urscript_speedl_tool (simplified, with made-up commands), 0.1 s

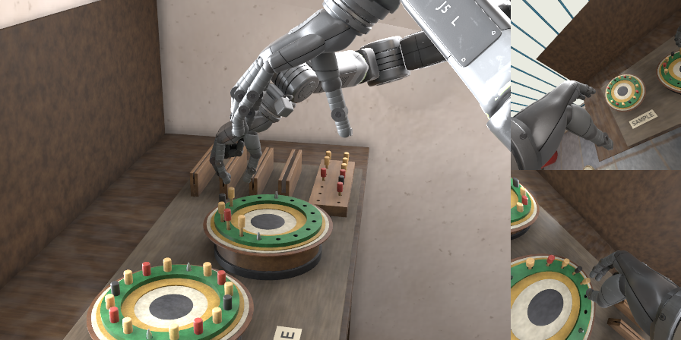R -40 471 1099, -3 100 1, -100 -3 4, 23, tips 15 26 124, 23 64 126, 6 64 125, -10 41 62, -22 40 56. L 44 226 681, 0 100 0, 98 0 -21, 96, tips 15 12 123, 21 -106 124, 4 -106 125, -13 -107 122, -28 -104 102. Base. Camera 620, 0 39 92, 100 0 0

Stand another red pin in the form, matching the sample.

right: speedl(in_tool([-0.119, -0.177, -0.009, 0.00, 0.00, 0.00]), a=5)
right: rq_move(181)
right: set_thumb([0.000, 0.000, 0.000])
right: set_index([0.000, 0.000, 0.000])
right: set_middle([0.000, 0.000, 0.000])
right: set_ring([0.000, -0.003, 0.016])
right: set_little([0.000, 0.000, 0.000])
left: speedl(in_tool([0.000, 0.000, 0.000, 0.00, 0.00, 0.00]), a=5)
left: rq_move(0)
left: set_thumb([0.000, 0.000, 0.000])
left: set_index([0.000, 0.000, 0.000])
left: set_middle([0.000, 0.000, 0.000])
left: set_ring([0.000, 0.000, 0.000])
left: set_little([0.000, 0.000, 0.000])
set_base([0.000, 0.000, 0.00])
